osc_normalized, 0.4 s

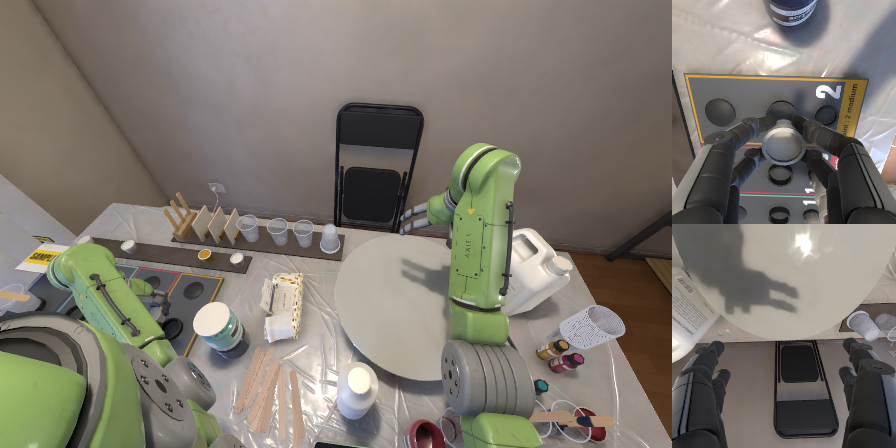R 553 -170 304, 34 2 -94, 0 100 2, 126, tips 18 -74 147, 18 74 147, -18 74 147, -18 -74 147. L 298 518 125, 1 0 -100, -100 0 -1, 16, tips 19 15 146, 18 -16 146, -18 -17 146, -18 17 146. Base. Camera 110 12 792, 65 9 -75, 14 -99 0

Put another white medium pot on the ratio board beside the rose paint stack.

[0.000, 0.000, 0.000, 0.000, 0.000, 0.000, -1.00, 0.000, 0.000, 0.000, 0.000, 0.000, 0.000, 0.000, 0.000, 0.000, 0.000, 0.000, 0.000, -0.424, 0.051, -0.277, 0.000, 0.000, 0.000, 0.98, 0.000, 0.000, 0.000, 0.000, 0.000, 0.000, 0.000, 0.000, 0.000, 0.000, 0.000, 0.000, 0.000, 0.000, 0.000]
